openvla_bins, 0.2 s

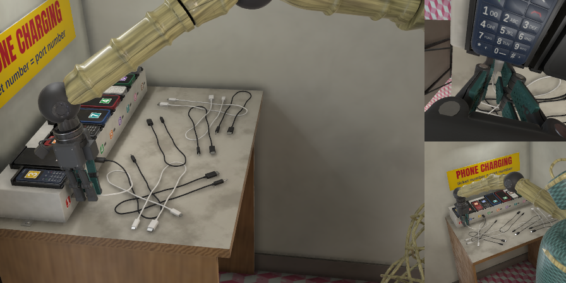R -288 114 1266, 14 85 51, 18 -52 83, 15. Base. Camera 802, -4 -85 -52

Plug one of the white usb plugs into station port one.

123 127 129 128 128 128 1 128 128 128
